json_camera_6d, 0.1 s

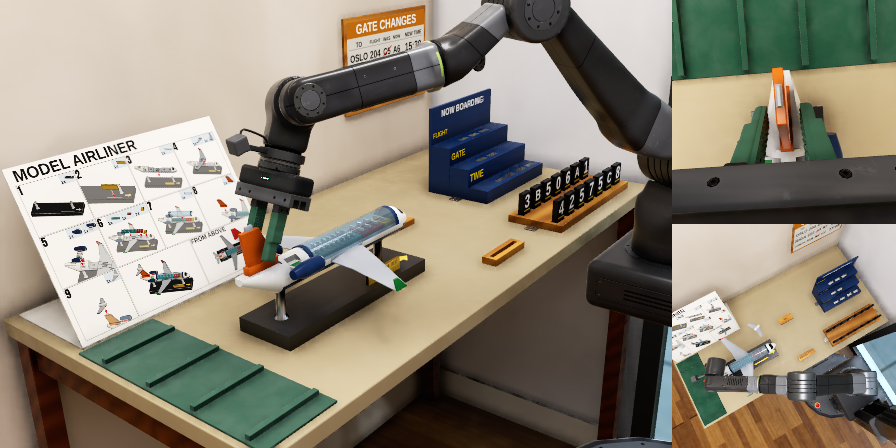R -113 40 1162, -23 97 4, -77 -20 61, 27. Base. Camera 596, -4 -93 -36
{"arm": {"position": [-0.113, 0.040, 1.162], "rotation": [-0.600, -0.111, -0.792, -0.767, -0.201, 0.609], "gripper": 0.027}, "base": [0.000, 0.000, 0.000]}

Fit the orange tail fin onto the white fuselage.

{"arm": {"position": [-0.113, 0.040, 1.162], "rotation": [-0.601, -0.110, -0.792, -0.767, -0.201, 0.610], "gripper": 0.034}, "base": [0.000, 0.000, 0.000]}
